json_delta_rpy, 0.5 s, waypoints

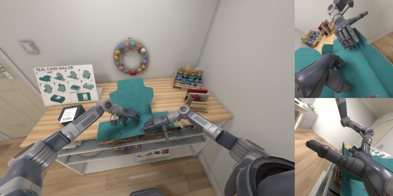R 451 -98 829, -2 47 -88, -3 88 47, 83, tips 123 19 41, 26 140 102, 4 94 126, -13 91 122, -32 92 108. L 529 31 838, 1 -2 -100, -19 98 -2, 66, tips 15 -6 125, 21 -87 125, 4 -87 125, -13 -88 122, -27 -88 110. Base. Camera 114 -14 1430, 74 -11 -67, -15 -99 0

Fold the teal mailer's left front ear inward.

{"right": {"position": {"x": 25.7, "y": 3.7, "z": -10.1}, "rotation": {"roll": 0.1, "pitch": 0.3, "yaw": -0.1}, "thumb": {"thumb_x": -0.3, "thumb_y": -0.3, "thumb_z": 0.5}, "index": {"index_x": 0.1, "index_y": -0.2, "index_z": -0.7}, "middle": {"middle_x": 0.0, "middle_y": -0.2, "middle_z": 0.0}, "ring": {"ring_x": 0.0, "ring_y": -0.2, "ring_z": 0.0}, "little": {"little_x": 0.0, "little_y": 0.0, "little_z": 0.1}}, "left": {"position": {"x": -2.4, "y": 1.8, "z": -11.8}, "rotation": {"roll": -1.1, "pitch": 0.3, "yaw": 0.0}, "grip": 0.72, "thumb": {"thumb_x": 4.0, "thumb_y": 4.0, "thumb_z": 0.0}, "index": {"index_x": 0.0, "index_y": 0.4, "index_z": 0.0}, "middle": {"middle_x": 0.0, "middle_y": -0.5, "middle_z": 0.0}, "ring": {"ring_x": 0.0, "ring_y": 0.2, "ring_z": 0.0}, "little": {"little_x": -0.4, "little_y": -1.4, "little_z": -0.9}}, "base": {"forward": -0.1, "left": 0.0, "turn_left": 0.0}}
